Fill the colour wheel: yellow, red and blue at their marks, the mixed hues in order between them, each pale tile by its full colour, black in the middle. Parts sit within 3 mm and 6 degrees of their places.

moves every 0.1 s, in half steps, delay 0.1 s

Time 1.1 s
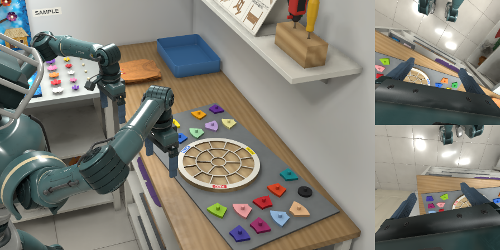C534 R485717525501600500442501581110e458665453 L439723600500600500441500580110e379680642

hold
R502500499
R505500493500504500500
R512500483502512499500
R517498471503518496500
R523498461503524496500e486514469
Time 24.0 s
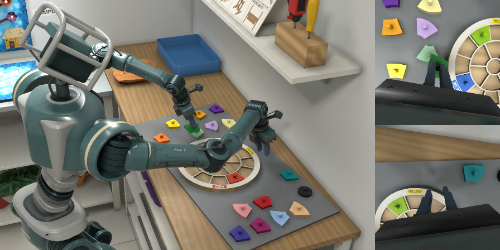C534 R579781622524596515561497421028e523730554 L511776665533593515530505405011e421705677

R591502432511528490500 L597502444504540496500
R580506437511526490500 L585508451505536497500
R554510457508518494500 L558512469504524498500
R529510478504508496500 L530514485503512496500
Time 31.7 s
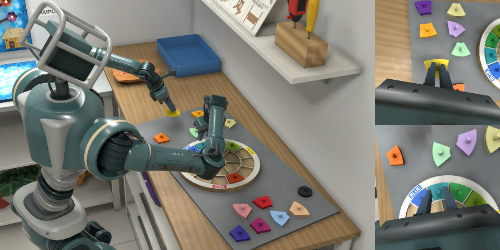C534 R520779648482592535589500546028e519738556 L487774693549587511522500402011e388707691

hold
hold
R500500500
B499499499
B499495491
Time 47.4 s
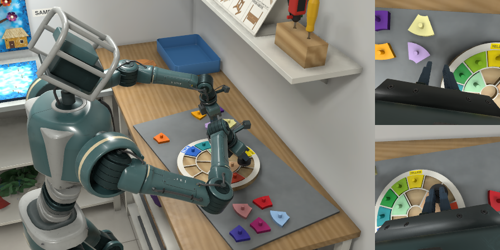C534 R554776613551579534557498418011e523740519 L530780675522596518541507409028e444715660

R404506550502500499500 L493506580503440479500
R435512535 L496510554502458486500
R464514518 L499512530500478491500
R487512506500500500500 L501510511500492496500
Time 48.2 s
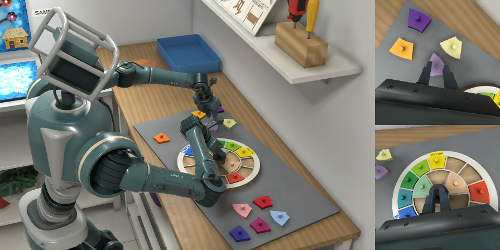C534 R535780623552578534557498418011e518745531 L529783691527592529574500432028e441717663

hold
R500506500 L500506500
R500514500 L499512498
R497520499 L499520498
R497520499 L499524498
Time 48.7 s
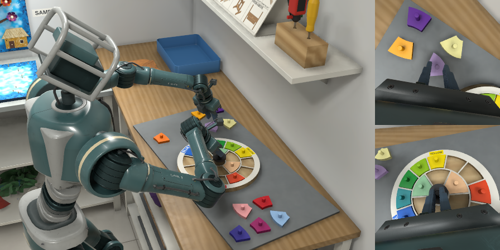C534 R535782623552578534557498418011e518746531 L528785691527592529574500432028e442719663

R498516501 L500524500
R500510500 L502518499
R497506499 L502512499
R495504498 L500508500501500502472
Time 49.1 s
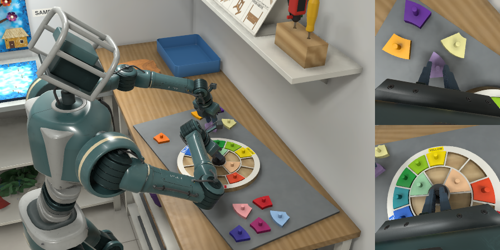C534 R535785623552578534557498418011e517747531 L529789691527592529574500432028e442721662

R495506498499500503500
R500508500499500507500 L500500500500500500500
R503508501497500508500
R503506501497500508500
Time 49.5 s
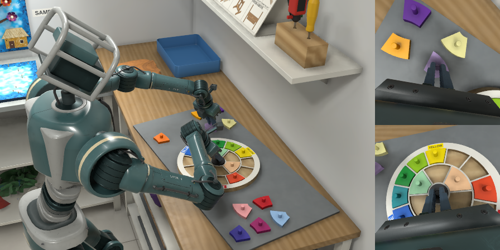C534 R534787623549581534557500418011e517747531 L529789691526592529574500432011e443721661

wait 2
R500500500
hold
R500500500500500500517 L500496500
L500478500
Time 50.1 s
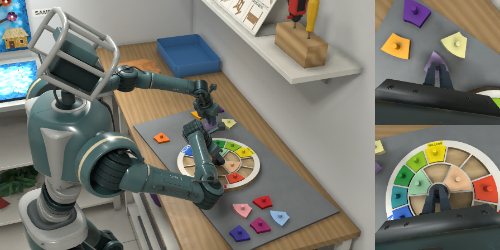C534 R535787623547582533557501418011e517747531 L529789691526592529574500432011e443721661

L500458500
R500496500 L499446498501502502500
R500490500 L498448492500508504500
R503480496498502501500 L495462473499526512500
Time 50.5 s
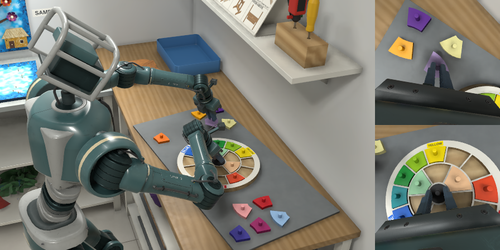C534 R535787623547582533557501418028e517747531 L529782691526592529573501432011e442717663

R506472490499502503500 L494478456498544519500
R517472471500506509500 L493488437496560524500
R533480450500512513500 L492492426496572527500
R545490430498518519500 L489494420494578528500e513488487
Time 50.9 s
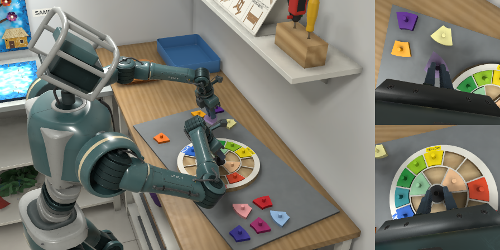C534 R537781619544584531554503416028e520744526 L527776680521596518543508410011e442713663

R551498418498522523500 L489494420492580524500
R555500414496522524500 L489494420489582519500
R555502414496522524500 L490496422488582515500
R555502414496524522500 L490496422487582513500
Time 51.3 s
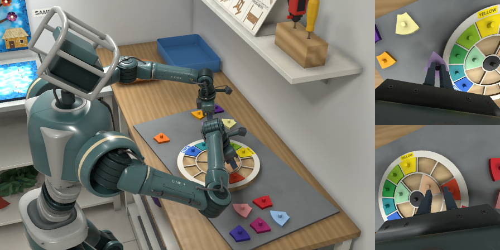C534 R547780603536590525541509409028e522743516 L525774665512599504490505401011e444712661

R555502414496524522500 L490498422483582511500
R555502414496524522500 L489500420481582507500
R555502414493524521500 L487502421479580504500
R555502414492526520500 L489502420478580500500
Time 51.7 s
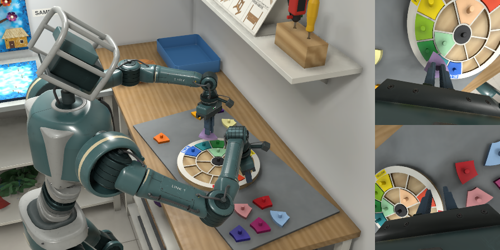C534 R559780584523596517522512403028e523740505 L523774648501599488435492425011e447713657

R555502414492526520500 L490504422474580497500
R555504414489524519500 L490508422472580494500
R555504414489524519500 L489508425472578489500
R552506420490524516500 L488510428471570488500
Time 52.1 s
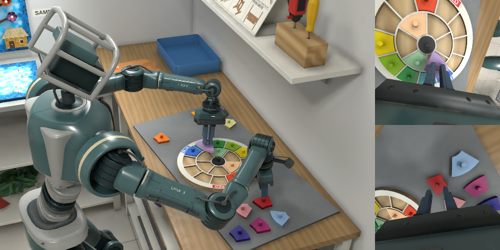C534 R571781565511599508502507400028e524737500 L521775630491595472404484477011e451717652

R544508431491520513500 L491512437474560488500
R530512453494514510500 L495514458482542491500
R517512476496508504500 L497514477488524495500
R507510492 L498514492
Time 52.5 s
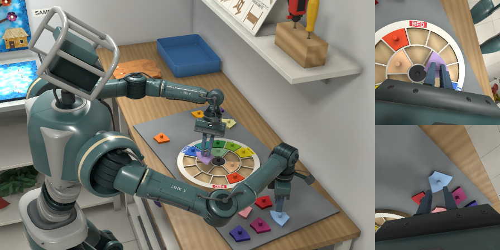C534 R580783550500600501485501401028e525734500 L519778617483590460403493525011e454723647

R502508499 L499510498
hold
L500502500
hold
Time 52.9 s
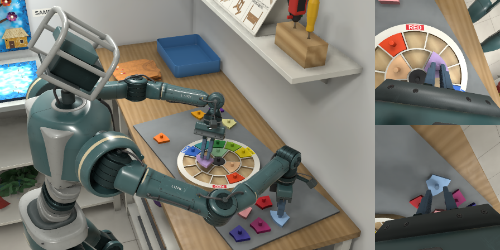C534 R581784549500600500485500401028e525734500 L519779616483589459404494527011e454723647

hold
R502506499 L500506500500502500500
R502512499 L500514500
R503518501 L501520502
R503522501 L501522502
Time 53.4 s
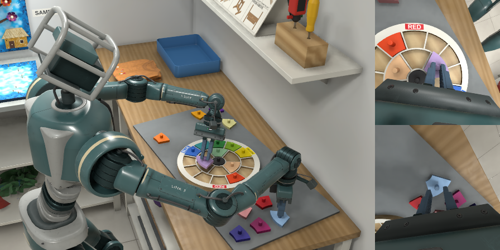C534 R581786549500600500485500401028e524735501 L519782616482589459404494528011e454725646

R501522502 L501518502
R500518500 L501512502
R500512500 L504506503
R500508500500500500472 L505504502
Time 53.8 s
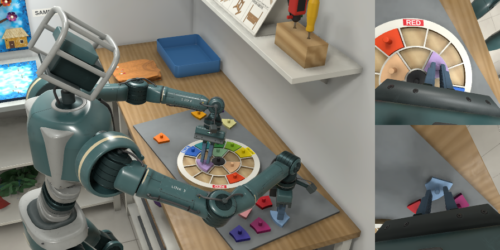C534 R581790549500600500485500401028e524736501 L519785617482589459404494528011e455726644

L503504501503500496500
L500508500504500491500
L498508501506500490500
L498506501504500491500
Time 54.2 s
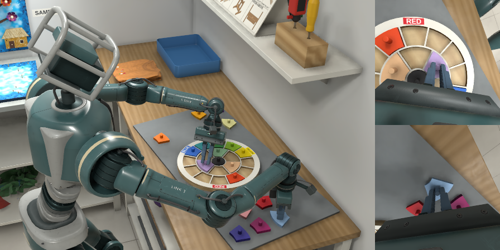C534 R581791549500600500485500401012e524736501 L519786616485591461404496528011e454726646

L499504498
hold
hold
R500478500 L500502500500500500517
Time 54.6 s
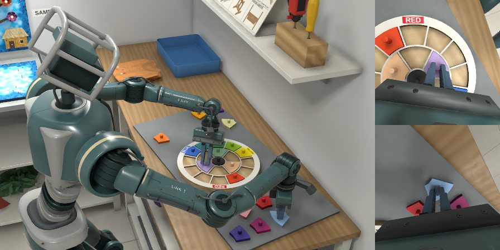C534 R581791549500600500485500401012e524736501 L519787616489592462404500528011e452726649

R500456500
R497444504500502500500 L499496498
R490448512501506502500 L499488498
R473464536501512502500 L497478504500498500500
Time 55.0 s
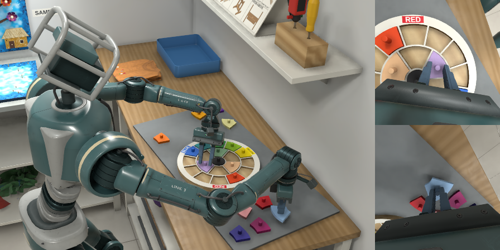C534 R581782550500600500484500401012e525733501 L519786616489592463404500528028e452726649

R454480564501520502500 L493472508503492501500
R434492587499528503500 L478472527508474503500
R423496601500534504500e496526554 L461478547512456505500
R416498609502536504500 L445488564514440506500
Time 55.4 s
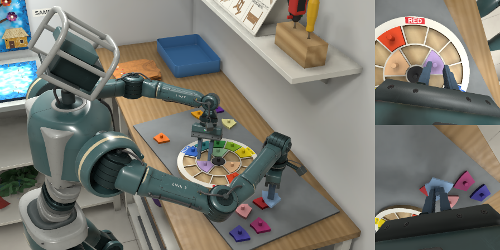C534 R570778565499600500467500405012e525736508 L516781620492593465401497515028e445723658

R417498611502538504500 L435496575517430507500e413478582
R418498608502538504500 L432500579514424506500e409478573
R418500608500538504500e490500577 L431502577511424504500e404480564
R418500608500536504500e487496581 L431502577509422500500
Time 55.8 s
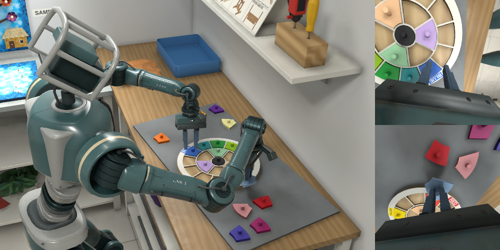C534 R552778589497600502442500418012e523739524 L502780636505597475407495462028e426718674

R419498610500536504500 L430500580508422498500
R418498608500538504500 L432500579505422497500
R420500608499538503500 L433502576502424495500
R425502600501534502500 L438504572498428492500
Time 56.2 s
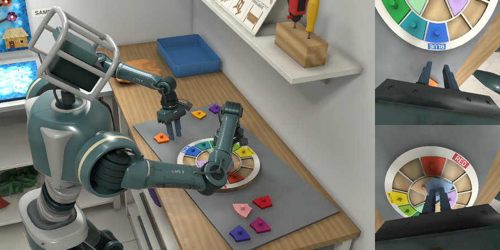C534 R536778610494600503425498434012e518738539 L488780651516598486438499422028e409716681

R435504589502530504500 L445506564496436493500
R456510560502520504500 L462508544497456495500
R478514531501510502500 L480510523499478498500
R493514513500504500500 L493510508500492500500
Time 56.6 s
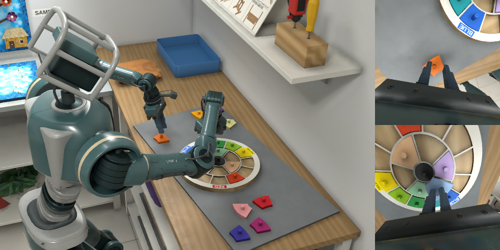C534 R523779629493600504412496452012e510737555 L477781665527596494479500402028e390716684

R497510504 L498508501500498500500
L500504500
hold
R502500499
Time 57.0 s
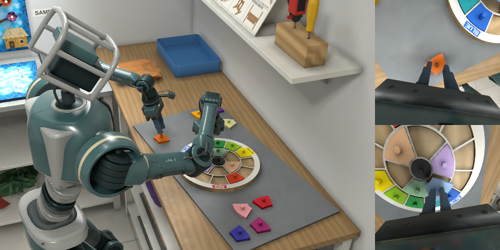C534 R522781631493600504411496454012e509737556 L476783666527596495483500402028e389717684

hold
R500502500 L500502500
R499508498 L500506500
R497514499 L500512500
R497518499500502500500 L500520500
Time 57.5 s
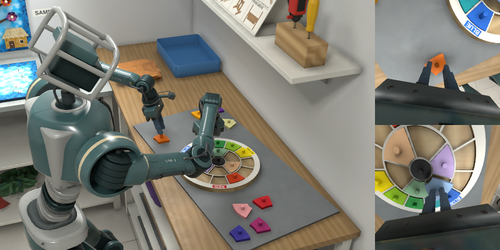C534 R521783630493600504412496454012e509738556 L476784666527596495482500402028e389717684

R497520499 L499524498
R500518500 L499522498
R502512499 L500520500
R504506498 L501514502
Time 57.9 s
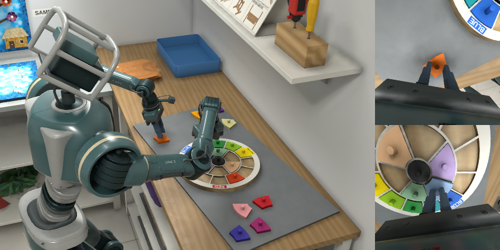C534 R521786630493600504411496454012e508739556 L476788665527596495482500402028e389719684

R505504497 L500508500500500500472
R504506498498500496500
R500508500496500493500
R500508500493500490500
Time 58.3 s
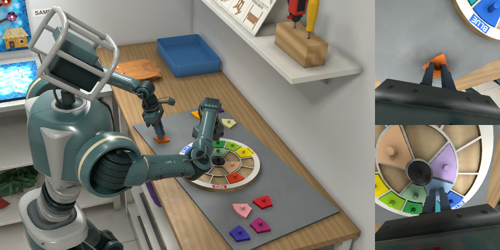C534 R522788630496600503411498454012e508740556 L476790665527596495482500402012e390720684

R498508501494500492500
R500504500497500495500
hold
R500500500
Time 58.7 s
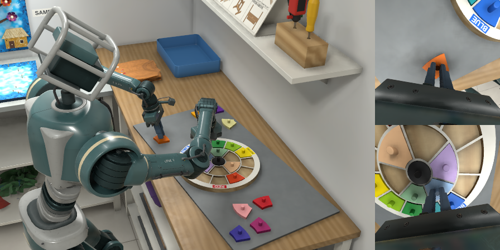C534 R521788630500600500411500454012e507740557 L476790665527596495482500402011e390720684

hold
R500500500500500500517 L501496502
L500478500
L500458500
R500494500 L500444500
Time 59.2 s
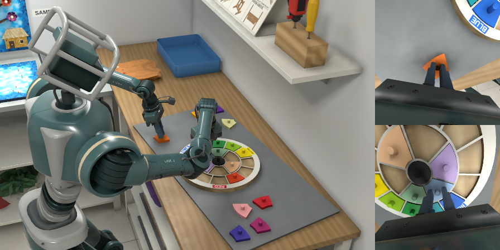C534 R522789630500600500411500454027e507740557 L476788666527596495482500402011e389719684

R500488500 L500440500
R500474500 L500450500e496478502
R500464500 L500468500e496482502
R500462500 L500484500
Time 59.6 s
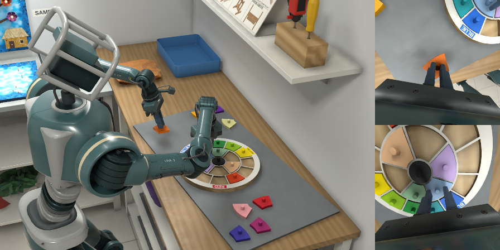C534 R522784630500600500411500454029e508738557 L476776666527596495482500402011e388714684

R500468500
R500482500
hold
hold
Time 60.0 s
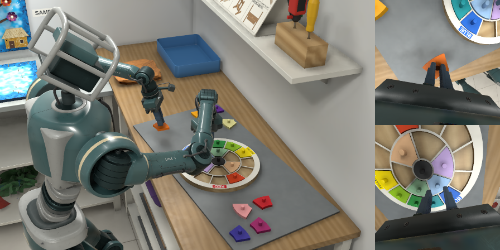C534 R522779630500600500411500454029e509736557 L476774666527596495482500402011e388714684

B500500499
B500503492
B500508480
B500514465
B500519452
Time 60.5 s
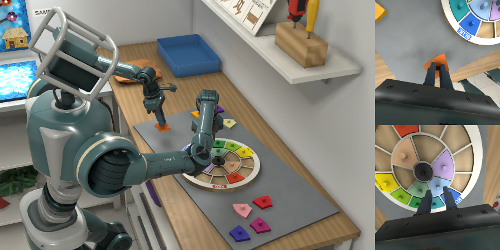C534 R523779627500600500409500458029e507736554 L479774665527596494478500402011e394714688

B501523441
B501526434
B501527429
B501528427
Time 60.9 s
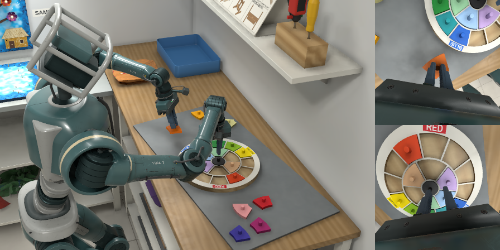C534 R530779614500600500403500475029e500736545 L493774659525596489461500408011e415714698

B501527429
B501526434
B501522443
B501518453
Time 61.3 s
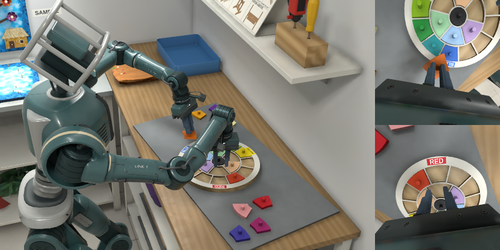C534 R535779598500600500400500496029e492736537 L508774650522596484443500418011e439714704

B501513466
B500507480
hold
hold
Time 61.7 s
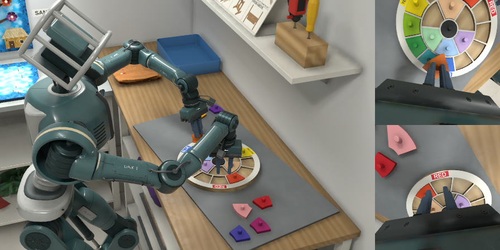C534 R536779591500600500400500505029e489736534 L514775645521596482436500423011e447714704

hold
hold
R502500490 L508500494500504500500
R503500471498504501500 L521500483500508500500
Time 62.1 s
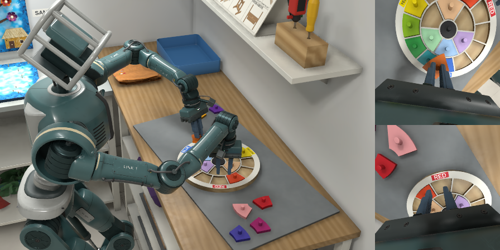C534 R536779591500600500400500505029e488736534 L514774644521596482436500423011e447714704

R510504435496508502500 L545502461499518498500
R518506402494512501500 L570504443501528497500
R522506375492516502500 L587504427500536496500
R522506366490516503500 L594504419500540496500
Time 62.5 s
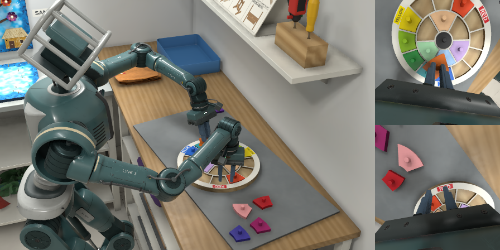C534 R538780575500600497401500511029e489738520 L526775635519596479424501435011e462715693

R522506361490516503500 L597506417499542494500
R523506363490516503500 L598506419498542492500
R520508371492516502500 L592508425498538492500
R518510388492514502500 L581510434497532495500
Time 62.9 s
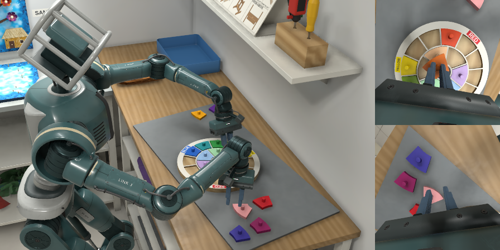C534 R543781545497599490403499524029e486738503 L546776618515595473408503462011e478719671

R511512425494510501500 L555514454497522495500
R507512461 L530516476500512496500
R504510485 L513512494501506497500
R502508495 L504508498
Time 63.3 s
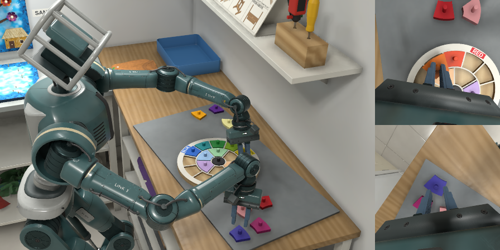C534 R545783531496599488404499529029e485737498 L556779609513594470403505475011e482721660

L500506500
hold
hold
hold
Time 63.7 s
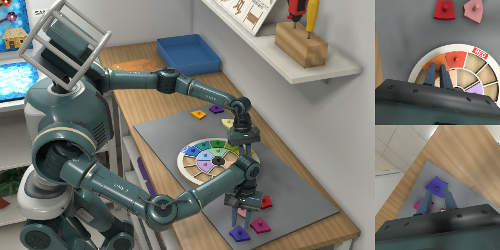C534 R545784530496599487404500529029e484738498 L557780609513594470403506476011e483721659

R501506502 L500506500
R503512501 L502514499
R502518499 L502520499
R502522499 L500520500
R500522500 L500516500
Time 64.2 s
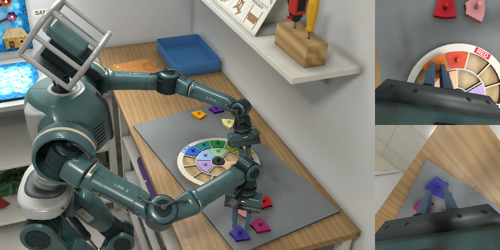C534 R545787530496599487404500529029e484739498 L557783609513594470403505476011e483723658

R501520502 L498510501
R500514500 L496506502
R500506500499500498472 L496504504
R500502500 L498506501502502504500
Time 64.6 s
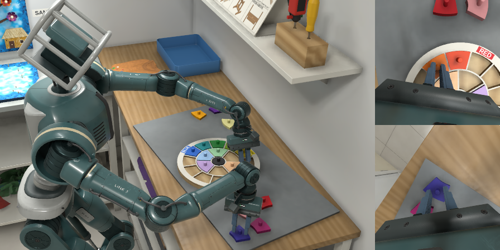C534 R546791530496599487404500529028e484740499 L556785609513594470403506476011e482724658

L500508500506502508500
L500510500507500510500
L500508500504500509500
L500504500503500505500
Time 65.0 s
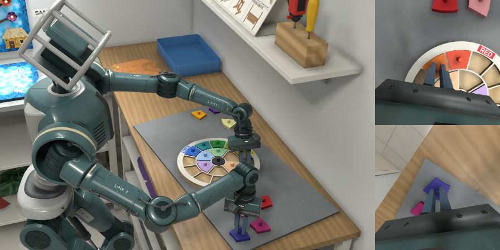C534 R546791530497599487404501529012e484740499 L557786609509596473403502477011e484724654

L500502500
hold
hold
R500478500 L500502500500500500517
R500456500
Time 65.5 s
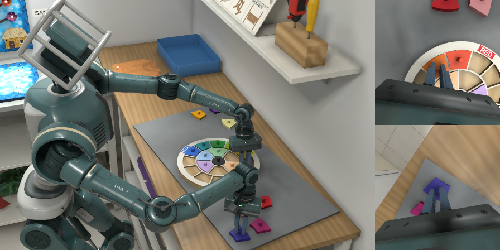C534 R545791530496599487404500529012e484740499 L557787609506596473403500477011e484724651

R499444503501498502500 L500496500
R494448510501492502500 L500488500
R487462531502474504500 L500478504
R475480557504454504500e508484507 L496472513502504499500
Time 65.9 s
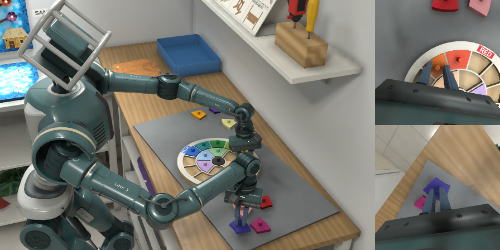C534 R545781531496599487404500527012e485736498 L556786609506596473403500477028e484723652

R466490580507438505500e511476508 L485472541504512498500
R460496590509428504500e510486515 L472478573505522497500
R456498596510422506500e510498529 L459488601505530497500
R456500599509422504500 L453496616508536498500
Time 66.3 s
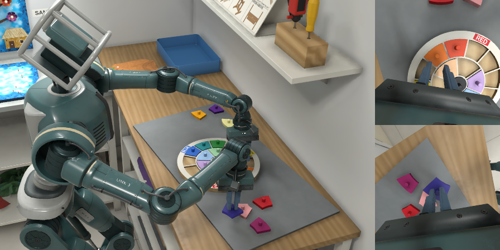C534 R537778549498600491403496476012e488733502 L552780620505597476401502488028e480720667

R457498598508422503500 L450500624508538498500
R457498598508420503500 L450500624506540499500
R457498598508422503500 L450502624506540499500
R457498598509422500500 L450502624506540499500
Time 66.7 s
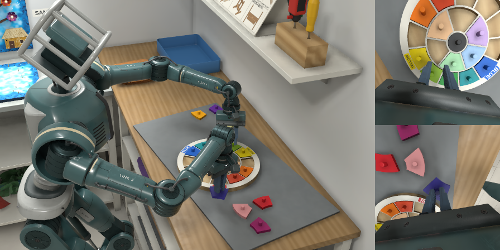C534 R528777571499600496433496426012e490733512 L541780647500598480402504517028e469719685

R459498597508422498500 L450502624506538499500
R457498598508420498500 L450500624504538500500e450488552
R457500598507422496500 L450500624505540502500
R458502595506422495500 L450500624505540502500
